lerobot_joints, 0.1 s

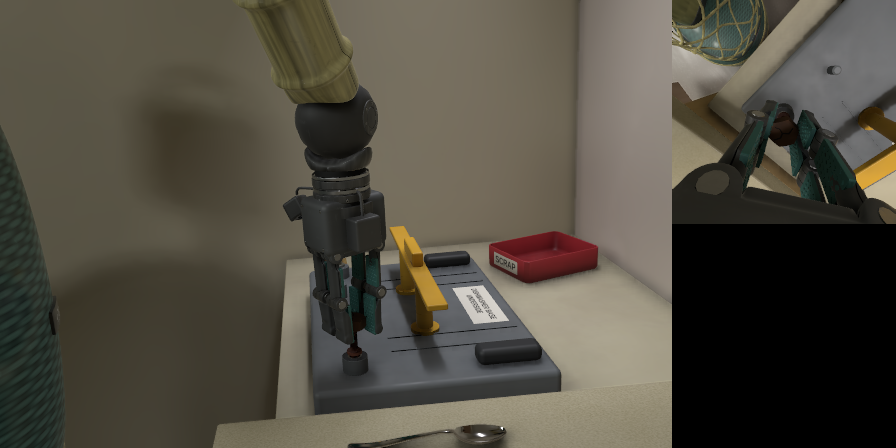R joints 157 12 22 132 -33 -35 121, 525 -112 67, 0 0 -100, 97 24 0, 27. Torso joints 561. Base. Camera 306 -788 380, 29 92 -27, 95 -32 -8
{"j1.pos": 157.5, "j2.pos": 11.7, "j3.pos": 22.2, "j4.pos": 131.8, "j5.pos": -33.0, "j6.pos": -35.3, "j7.pos": 120.9, "grip.pos": 24, "t1.pos": 561.1, "forward.pos": 0.0, "left.pos": 0.0, "turn_left.pos": 0.0}

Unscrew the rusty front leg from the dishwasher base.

{"j1.pos": 155.9, "j2.pos": 15.3, "j3.pos": 24.7, "j4.pos": 131.8, "j5.pos": -38.9, "j6.pos": -37.8, "j7.pos": 110.5, "grip.pos": 15, "t1.pos": 561.5, "forward.pos": 0.0, "left.pos": 0.0, "turn_left.pos": 0.0}
